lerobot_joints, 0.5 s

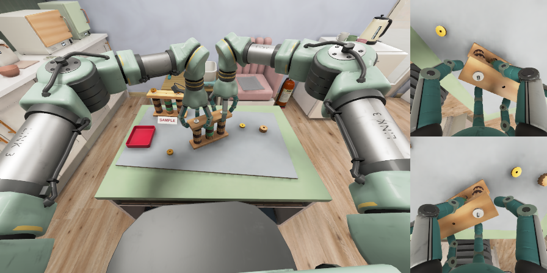R joints 105 16 -107 65 -103 101 -40, 610 -109 146, 0 0 -100, -58 -82 -1, 64, tips 0 -39 147, 35 20 147, -35 20 146. L joints 100 8 -96 73 -114 107 24, 557 4 146, 0 0 -100, 100 -9 0, 64, tips 0 39 147, 35 -20 146, -35 -20 147. Torso joints 299. Base. Camera 107 -5 534, 69 -4 -73, -6 -100 0
{"right_j1.pos": 104.5, "right_j2.pos": 16.0, "right_j3.pos": -107.3, "right_j4.pos": 65.2, "right_j5.pos": -103.2, "right_j6.pos": 100.8, "right_j7.pos": -39.7, "right_grip.pos": 45, "right_thumb_x.pos": 0.0, "right_thumb_y.pos": -39.2, "right_thumb_z.pos": 146.7, "right_index_x.pos": 35.2, "right_index_y.pos": 20.4, "right_index_z.pos": 146.8, "right_middle_x.pos": -35.1, "right_middle_y.pos": 20.2, "right_middle_z.pos": 146.5, "left_j1.pos": 100.4, "left_j2.pos": 8.3, "left_j3.pos": -96.1, "left_j4.pos": 72.6, "left_j5.pos": -113.6, "left_j6.pos": 107.4, "left_j7.pos": 24.1, "left_grip.pos": 45, "left_thumb_x.pos": 0.0, "left_thumb_y.pos": 39.4, "left_thumb_z.pos": 146.7, "left_index_x.pos": 34.8, "left_index_y.pos": -20.1, "left_index_z.pos": 146.4, "left_middle_x.pos": -34.6, "left_middle_y.pos": -20.3, "left_middle_z.pos": 146.9, "t1.pos": 298.7, "forward.pos": 0.0, "left.pos": 0.0, "turn_left.pos": 0.0}

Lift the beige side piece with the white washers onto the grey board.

{"right_j1.pos": 104.3, "right_j2.pos": 16.0, "right_j3.pos": -107.3, "right_j4.pos": 65.4, "right_j5.pos": -103.3, "right_j6.pos": 100.6, "right_j7.pos": -39.6, "right_grip.pos": 31, "right_thumb_x.pos": 0.0, "right_thumb_y.pos": -27.1, "right_thumb_z.pos": 143.9, "right_index_x.pos": 20.9, "right_index_y.pos": 12.8, "right_index_z.pos": 142.9, "right_middle_x.pos": -22.2, "right_middle_y.pos": 12.2, "right_middle_z.pos": 143.6, "left_j1.pos": 100.3, "left_j2.pos": 8.3, "left_j3.pos": -96.2, "left_j4.pos": 72.6, "left_j5.pos": -113.6, "left_j6.pos": 107.3, "left_j7.pos": 24.0, "left_grip.pos": 31, "left_thumb_x.pos": 0.0, "left_thumb_y.pos": 28.2, "left_thumb_z.pos": 144.4, "left_index_x.pos": 21.9, "left_index_y.pos": -13.1, "left_index_z.pos": 143.5, "left_middle_x.pos": -21.5, "left_middle_y.pos": -12.0, "left_middle_z.pos": 143.7, "t1.pos": 298.7, "forward.pos": 0.0, "left.pos": 0.0, "turn_left.pos": 0.0}
